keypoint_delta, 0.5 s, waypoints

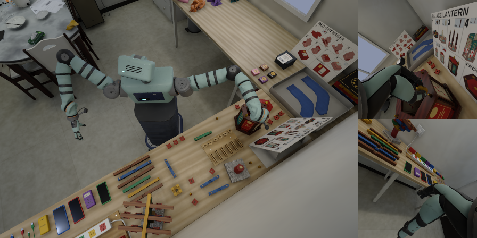R -696 1097 460, 0 100 0, 1 0 -100, 81, tips 13 -10 103, 18 89 104, 3 90 105. L 470 1030 503, 3 100 3, -75 4 -66, 8, tips 13 -28 104, 18 -50 105, 4 -47 106. Base. Camera 2052, -4 90 44, 100 4 0

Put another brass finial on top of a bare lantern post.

R500501500501500499501500499 L498502499506500507494500497t500495498i499503499m500504498 B500500500
